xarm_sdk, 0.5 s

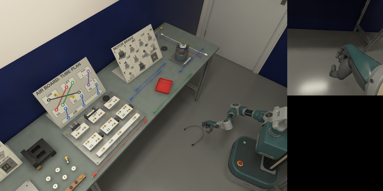R 506 12 383, 29 40 -87, 81 -58 0, 16, tips 17 25 106, 17 69 108, 7 43 74, -10 40 66, -22 39 60. Base. Camera 584 1108 2100, 27 -56 -79, -90 -44 0
arm.set_servo_cartesian([505.6, 12.2, 383.0, 179.8, -29.8, 54.3])
arm.set_gripper_position(142)
arm.move_thumb(17.5, 25.1, 106.4)
arm.move_index(17.1, 69.1, 107.7)
arm.move_middle(6.5, 43.2, 74.5)
arm.move_ring(-9.7, 40.1, 66.1)
arm.move_little(-21.7, 38.8, 60.1)
base.move(0.0, 0.0, 0.0)

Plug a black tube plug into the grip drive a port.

arm.set_servo_cartesian([506.1, 12.5, 334.3, 179.8, -29.8, 54.3])
arm.move_thumb(17.4, 25.3, 107.2)
arm.move_middle(6.5, 43.5, 74.3)
arm.move_little(-21.6, 38.7, 60.1)
